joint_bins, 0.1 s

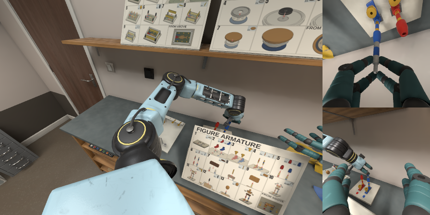R joints 68 -2 -52 41 -56 46 -167, 641 162 338, 21 98 -8, 98 -21 0, 112, tips 19 -66 131, 19 66 131, -19 66 131, -19 -66 131. L joints 100 58 -116 87 58 -53 -21, 641 407 197, 58 26 -77, -42 91 -1, 5, tips 18 10 130, 19 -11 131, -19 -4 130, -19 6 130. Torso joints 803. Base. Head 72 38. Camera 77 82 656, 24 75 -62, 95 -30 0

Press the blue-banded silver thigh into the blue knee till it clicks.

128 128 128 128 128 128 128 255 128 128 128 128 128 128 128 128 128 128 128 128 131 129 129 129 130 126 126 0 128 128 128 128 128 128 128 128 128 128 128 128 128 128 128 128 128 128
